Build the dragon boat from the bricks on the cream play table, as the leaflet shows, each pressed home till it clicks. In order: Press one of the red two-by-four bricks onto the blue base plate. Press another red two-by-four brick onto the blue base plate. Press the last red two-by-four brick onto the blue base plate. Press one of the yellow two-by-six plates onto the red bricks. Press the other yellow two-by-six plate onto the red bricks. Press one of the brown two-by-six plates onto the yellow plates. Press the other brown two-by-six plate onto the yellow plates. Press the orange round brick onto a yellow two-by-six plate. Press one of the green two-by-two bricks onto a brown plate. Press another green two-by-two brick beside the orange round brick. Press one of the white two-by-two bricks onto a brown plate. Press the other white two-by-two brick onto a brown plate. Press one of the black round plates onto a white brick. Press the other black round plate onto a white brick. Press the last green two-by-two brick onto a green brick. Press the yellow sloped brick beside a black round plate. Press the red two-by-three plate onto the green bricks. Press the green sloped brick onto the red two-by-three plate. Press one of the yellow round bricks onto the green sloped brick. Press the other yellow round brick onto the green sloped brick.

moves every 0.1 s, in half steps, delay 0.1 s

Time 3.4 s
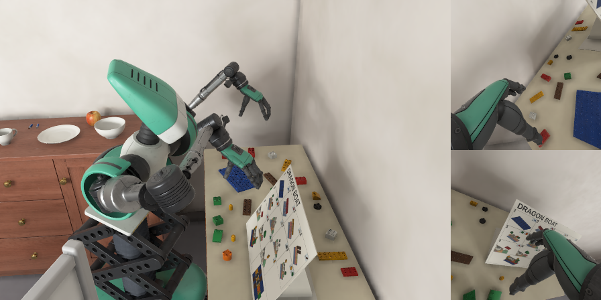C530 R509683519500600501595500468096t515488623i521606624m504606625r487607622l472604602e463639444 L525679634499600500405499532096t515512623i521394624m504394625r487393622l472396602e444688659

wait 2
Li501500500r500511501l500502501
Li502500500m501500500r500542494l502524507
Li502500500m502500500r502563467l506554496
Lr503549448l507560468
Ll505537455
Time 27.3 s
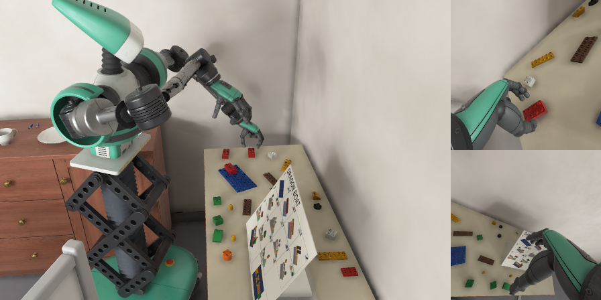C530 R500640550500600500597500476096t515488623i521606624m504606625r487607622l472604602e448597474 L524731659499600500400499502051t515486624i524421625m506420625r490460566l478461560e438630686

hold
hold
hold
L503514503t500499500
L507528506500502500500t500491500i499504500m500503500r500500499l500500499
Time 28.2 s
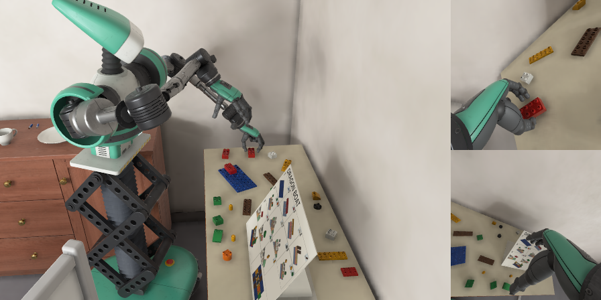C530 R500640550500600500597500476096t515488623i521606624m504606625r487607622l472604602e448597474 L525738660499600500400499502043t515481624i524424625m506422625r490460566l479461559e437639685

Li500499500
hold
hold
L500500498t500495500i500506500m500505500
Lt500489500i500511500m500510500
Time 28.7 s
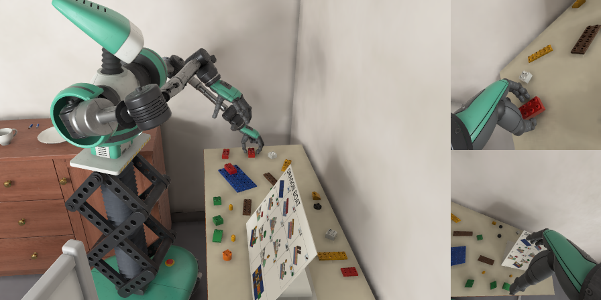C530 R500640550500600500597500476096t515488623i521606624m504606625r487607622l472604602e448597474 L525739660499600500400499502044t515483624i524424625m506424625r490460566l479461560e437640685

Lt500489500i500512500m500511500
L498496500t500490500i500505500m500504500
L500482498t500494499i499503499m500502499r500500499
L503464495500498500500t502478493i498511496m499509496r500500497l500500498
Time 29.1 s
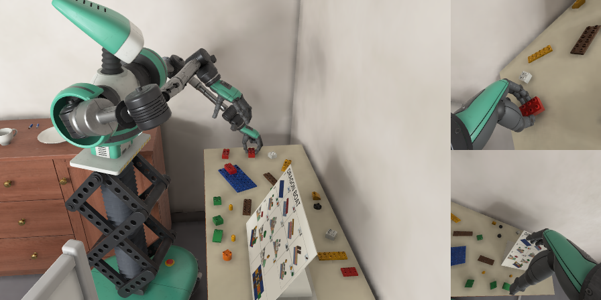C530 R500640550500600500597500476096t515488623i521606624m504606625r487607622l472604602e448597474 L525738660499600500400499502028t515476625i524433626m506432625r490460566l479461560e437640685

L510452476500492500500t504464485i497519493m499517493
L520450453502486500500t505460481i498522492m499519491r500500497l500500497
L532460430500482500500t505460481i498524491m499521491r500500497
L539478411500482500500r500500497l501500498e515586467
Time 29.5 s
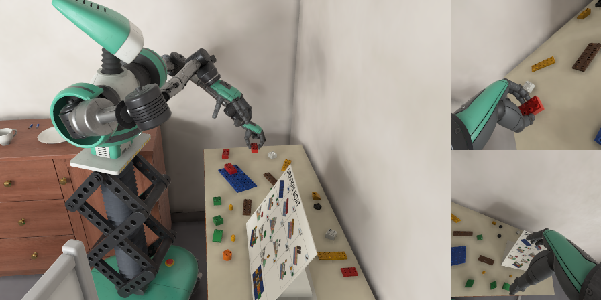C530 R500640550500600500597500476096t515488623i521606624m504606625r487607622l472604602e448597474 L530728650499600500400499493025t515473624i525433625m506433625r490460562l479461557e438641684

L537490400500482500500t505461482i496523492r500500497l501499498e525598451
L526496395500480500500t505462483i496522492m500520492r500500497l501499498e529592441
L497500396500480500500t505464484i496520493m500518492l500500498
L469498402500480498500t504465486m500517493r500499497l500500498
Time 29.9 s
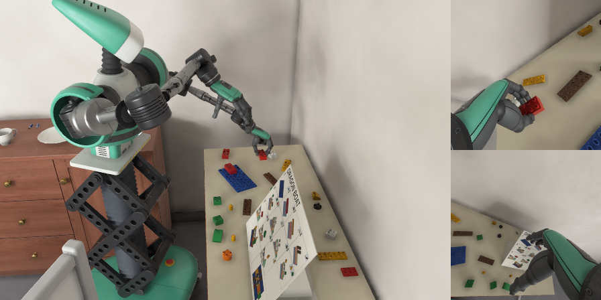C530 R500640550500600500597500476096t515488623i521606624m504606625r487607622l472604602e448597474 L535726631499600499402499480025t515474624i524434625m506433625r490460559l479460554e442656676

L438500418500480498500t504467487i497519494m499516493l500500498
L418500434500482500500t504468487l500499498
L408506446500482500500t504469488i498518494m500516494r499499499
L410512455500482500500m500515494
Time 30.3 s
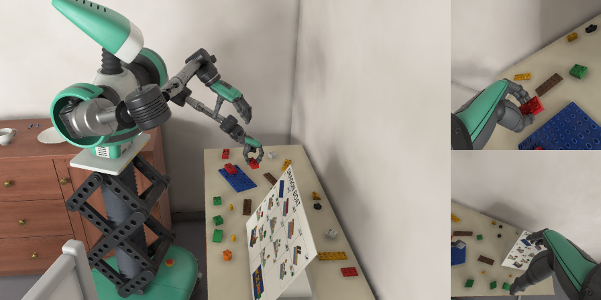C530 R500640550500600500597500476096t515488623i521606624m504606625r487607622l472604602e448597474 L521726614500600500406500466025t515474624i523433626m505433625r490459557l479459552e441666669

L426520465501486502500e480522489
L445526474501490502500t503470489r500498499l500499499e486518488
L470528486t503471489i498517494
L488526497m500514494
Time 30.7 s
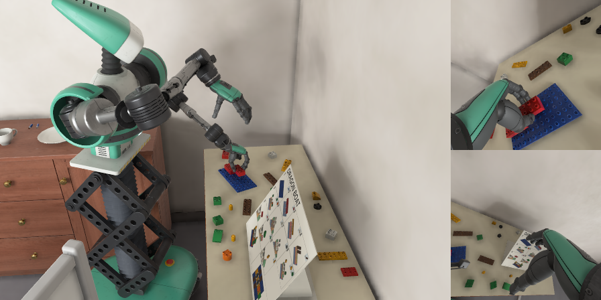C530 R500640550500600500597500476096t515488623i521606624m504606625r487607622l472604602e448597474 L507730606500600500410500457026t515474624i523433626m506433625r490458556l478458551e436671667

L496516499500500502500
L498506500
Lt503469488i498517494m499515494
hold
hold
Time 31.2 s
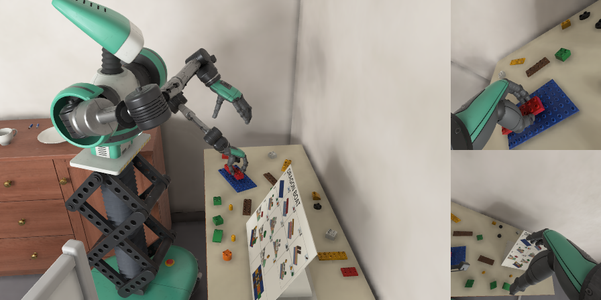C530 R500640550500600500597500476096t515488623i521606624m504606625r487607622l472604602e448597474 L506733606499600500410499456026t515474624i524434625m507433625r490457556l478458551e435673666

L499508506500498500500
L498516510500496500500
L498516508
L500510502
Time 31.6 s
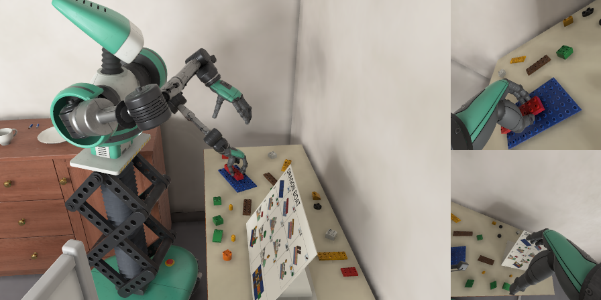C530 R500640550500600500597500476096t515488623i521606624m504606625r487607622l472604602e448597474 L506735608499600500411499455026t515474624i524434625m507433625r490457556l478458551e435673666

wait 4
Lt503468488
hold
hold
L498510500
L498514500
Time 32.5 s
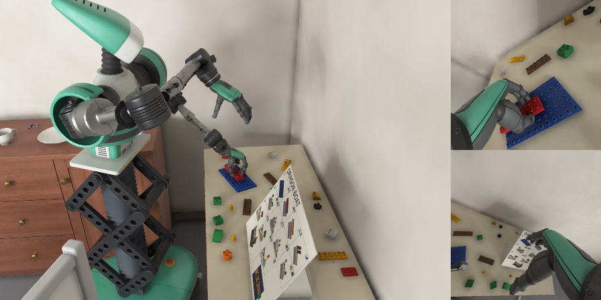C530 R500640550500600500597500476096t515488623i521606624m504606625r487607622l472604602e448597474 L506736608500600500411500455025t515474624i524434625m507434625r490457556l478458551e434673665

L498520500500500502500
L498524501t504467487i498518494m499516493
L498528501t504466486
L498532501t504464486i498519494m499516494
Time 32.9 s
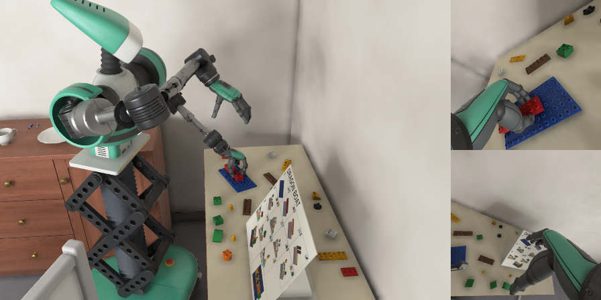C530 R500640550500600500597500476096t515488623i521606624m504606625r487607622l472604602e448597474 L506737608500600500411500455025t515474624i524434625m506434624r490457556l478458551e434673665

Lt505462484i497520493m499517493
Lt505460482i497520493m499518493
L496518501
L496510501
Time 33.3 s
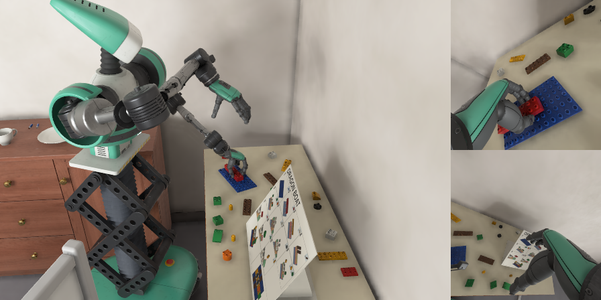C530 R499640550500600500597500476096t515488623i521606624m504606625r487607622l472604602e448597474 L506738608500600499411500455025t514475624i523435625m506434624r490457556l478458551e434674665

L498504501i497521493
L498500500t505461483m499518493
L498498500t505462484i498520493m499517493
Lt505464485i498519493
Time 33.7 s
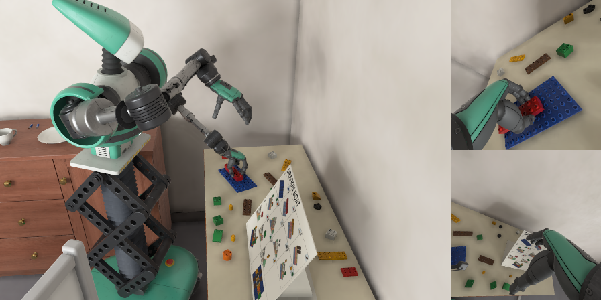C530 R500640550500600500597500476096t515488623i521606624m504606625r487607622l472604602e448597474 L506737608499600500411499455025t514475624i523435625m506434624r490457556l478458551e434673665

Lt504465487i498518494m500516494
Lt504467487i497517494m500515494
Lt504468488m500514494
Li498516495m499514495
Lt503469489
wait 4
L500502502
hold
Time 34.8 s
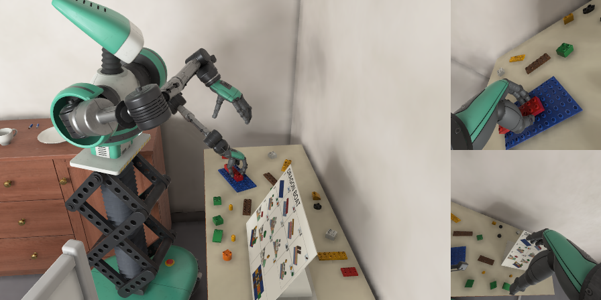C530 R500640550500600500597500476096t515488623i521606624m504606625r487607622l472604602e448597474 L506737608499600500411499455026t515475624i524435625m506434625r490457556l478458551e434673665

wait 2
Lt501484496i499508498m500507498
L500500500t500499500i500501500m500501500
Lt500501500i500499500m500499500
L498498500t500501500i500498500m500498500
L498484500t500501500i500498500m500498500
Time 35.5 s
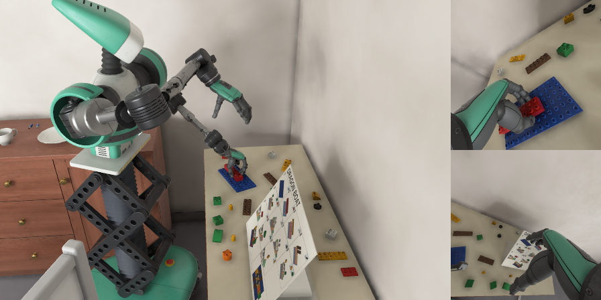C530 R500640550500600500597500476096t515488623i521606624m504606625r487607622l472604602e448597474 L506737608499600500411499455029t514478625i524434626m506434625r490457556l478458551e434673665

L500468500t500502500i500497500m500497500
L500446500500502500500t500507499i500492500m500492500r500502504l500501503e511480515
L500428498500506500500t501509500i500489500m500489500r500501504e516472520
L502412500500510500500t501506500m500492500r500502507l501502506
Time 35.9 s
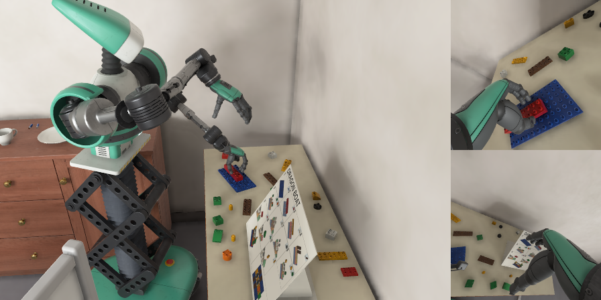C530 R500640550500600500597500476096t515488623i521606624m504606625r487607622l472604602e448597474 L506730608499600500411499455037t514481624i524429626m506429625r490458557l478458551e435671667

L502402500500512500500l500501503
L503398503500512500500r500500503
L506400510500512500500r500500502l500500502
L515402522500514502500t500499500r500500502
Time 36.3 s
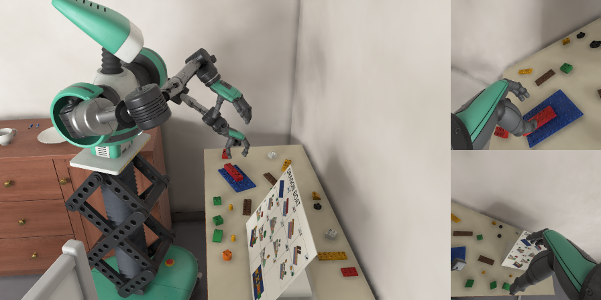C530 R500640550500600500597500476096t515488623i521606624m504606625r487607622l472604602e448597474 L506710608500600500407499463051t515486624i524421626m506421625r490459563l478460556e438663673

L526410535501514502500
L538430555500512500500r500500502l501500501
L544452571500512500500l501500501
L547472578500514500500e472430536
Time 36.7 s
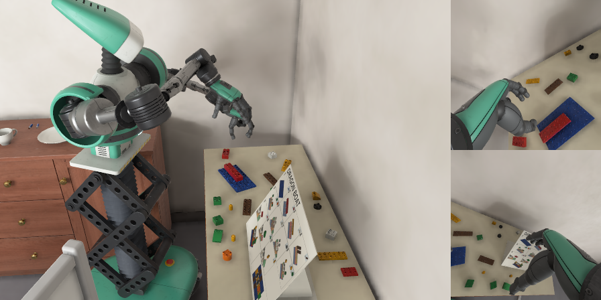C530 R500640550500600500597500476096t515488623i521606624m504606625r487607622l472604602e448597474 L513690618499600500404499473050t515486624i524421626m506421625r490459566l479460558e438645683

L543488583500514500500l500501501e454490519
L518496591500512500500e429542505
L489498594500512498500e406562495
L456498586500512498500e390560487
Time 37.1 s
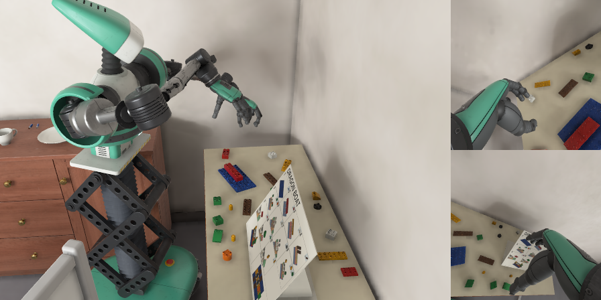C530 R500640550500600500597501476096t515488623i521606624m504606625r487607622l472604602e448597474 L519688635498600499402498482050t515486624i524421626m506421625r490459566l479461559e429646685

L431502571500512498500
L419516558502512499500
L422532548502512500500
L435558535502512500500
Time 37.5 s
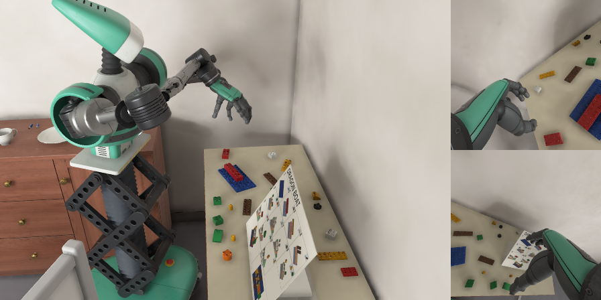C530 R500640550500600500597500476096t515488623i521606624m504606625r487607622l472604602e448597474 L506689651500600500400500492050t515486624i524421626m506421625r490459566l479461560e404658680

L452580525502512500500
L469594517500512502500e455498483
L483598510500512500500
L493596504500512500500
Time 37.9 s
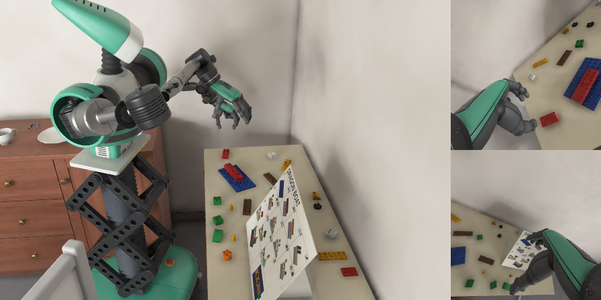C530 R500640550500600500597500476096t515488623i521606624m504606625r487607622l472604602e448597474 L494705657499600500400499501050t515486624i524421626m506421625r490459566l479461560e388659673

L498590501500512500500
L498576500500510500500
L498560500500506500500
L500542500
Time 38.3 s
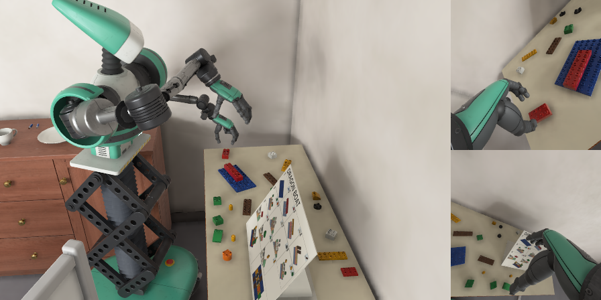C530 R500640550500600500597500476096t515488623i521606624m504606625r487607622l472604602e448597474 L493726658499600500401499510050t515486624i524421626m506421625r490459566l479461560e388661672

L500526500
L500512500
hold
hold
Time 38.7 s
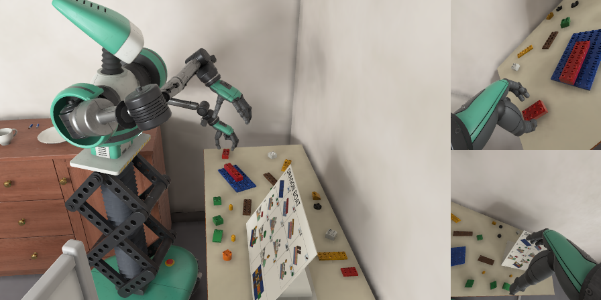C530 R500640550500600500597500476096t515488623i521606624m504606625r487607622l472604602e448597474 L493732658499600500401499511050t515486624i524421626m506421625r490459566l479461560e389663671

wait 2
L500500500
L500502500t500497500i500503500m500502500
L500514502t500496500i500502500r500500499
L499526504t500487498i499507499m500506499r500500497l500499498
L499528504t500498500i500502500m500501500r500501500l500499500
